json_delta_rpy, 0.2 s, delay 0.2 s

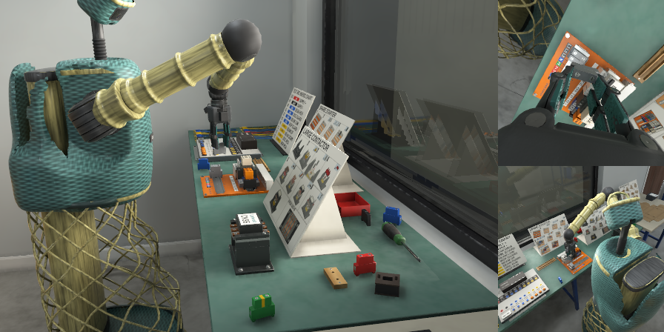R 448 117 156, 0 0 -100, 91 41 0, 36. Base. Camera 497 -1692 565, 3 96 -27, 100 -4 -3

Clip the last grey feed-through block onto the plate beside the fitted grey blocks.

{"arm": {"position": {"x": -7.9, "y": -12.2, "z": -24.0}, "rotation": {"roll": -0.3, "pitch": 0.2, "yaw": -6.3}, "grip": 0.23}}
